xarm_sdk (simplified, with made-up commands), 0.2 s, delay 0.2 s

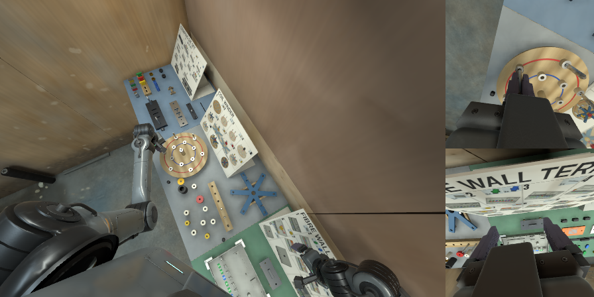R 221 -325 227, 0 0 -100, -50 -87 0, 94. L 343 502 114, 0 0 -100, 93 -37 0, 9. Base. Head 29 68. Camera 210 28 969, 33 18 -93, 48 -88 0
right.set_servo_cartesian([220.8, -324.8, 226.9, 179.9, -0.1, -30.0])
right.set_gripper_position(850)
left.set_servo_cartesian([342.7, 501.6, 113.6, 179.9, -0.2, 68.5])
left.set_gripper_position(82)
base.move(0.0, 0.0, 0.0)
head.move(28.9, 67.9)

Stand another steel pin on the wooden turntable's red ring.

right.set_servo_cartesian([220.8, -324.7, 226.9, 179.9, -0.1, -30.0])
left.set_servo_cartesian([341.9, 500.0, 99.2, 179.8, -0.2, 68.5])
left.set_gripper_position(1)
head.move(28.8, 67.9)
